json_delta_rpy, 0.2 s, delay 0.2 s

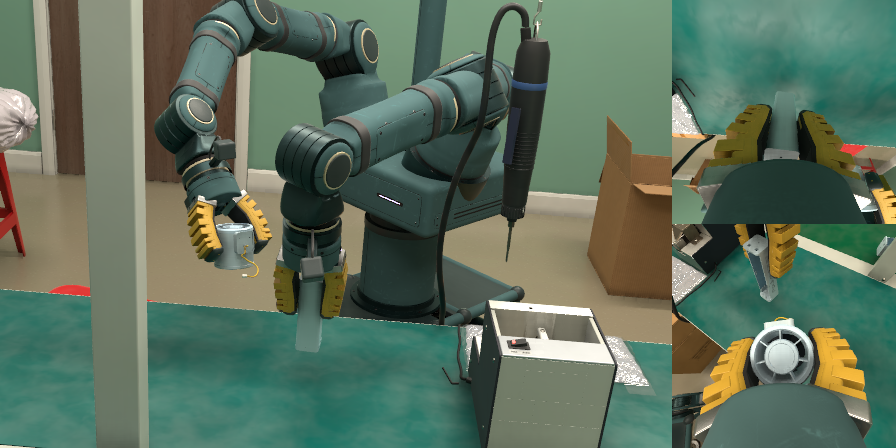R 668 269 127, 9 75 -65, 100 -7 6, 52. L 667 423 109, -11 -8 -99, 65 -76 -1, 26. Camera 1327 1143 615, -64 -67 -38, -74 67 7

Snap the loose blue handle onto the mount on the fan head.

{"right": {"grip": 0.49}, "left": {"position": {"x": 0.6, "y": 0.8, "z": -12.1}, "rotation": {"roll": 0.0, "pitch": 0.1, "yaw": -0.2}, "grip": 0.19}}
